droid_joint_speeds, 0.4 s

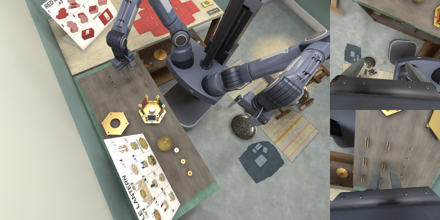R joints 39 23 50 101 -39 72 -68, 435 -260 155, 1 0 -100, 100 4 1, 26. L joints -26 -20 -21 103 -27 97 3, 266 341 305, 0 0 -100, 0 -100 0, 110. Torso joints 476. Base. Camera 662 223 908, -27 -20 -94, -70 71 5

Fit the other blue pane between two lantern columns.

[0.50, -0.24, -0.19, 0.00, 0.19, -0.16, -0.20, 0.76, 0.00, 0.00, 0.00, 0.00, 0.00, 0.00, 0.00, 0.00, 0.000, 0.000, 0.000, 0.000]
